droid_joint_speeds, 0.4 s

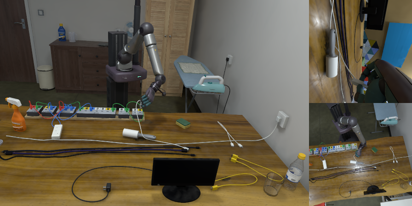R joints -12 45 1 105 -84 57 76, 528 -90 949, -27 -75 -60, 96 -29 -6, 0, tips 18 36 106, 19 56 109, 7 45 62, -10 43 56, -22 42 51. Torso joints 735. Base. Camera 1763 -744 1647, -77 47 -43, 50 87 7

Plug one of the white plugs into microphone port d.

[0.00, 0.00, 0.00, 0.00, 0.00, 0.00, 0.00, 1.00, 0.000, 0.000, 0.000, 0.000, 0.000, 0.000, 0.000, 0.000, 0.000, 0.000, 0.000, 0.000, 0.000, 0.000, 0.000, 0.000, -0.153, -0.142, 0.003]
